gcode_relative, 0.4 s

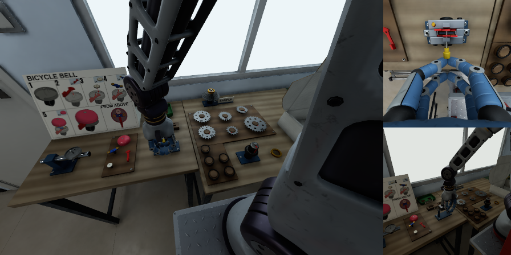R 599 223 97, 0 0 -100, 1 -100 0, 0, tips 18 -6 147, 18 8 147, -18 7 148, -18 -7 148. Base. Camera 312 174 504, 67 -13 -73, -20 -98 0

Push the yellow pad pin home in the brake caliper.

G91 G1 X15.7 Y0.0 Z0.3
M100 (thumb) -0.4 44.8 -39.7
M100 (index) 0.0 -54.5 -62.5
M100 (middle) 0.0 -52.8 -65.0
M100 (ring) 0.0 54.0 -64.6
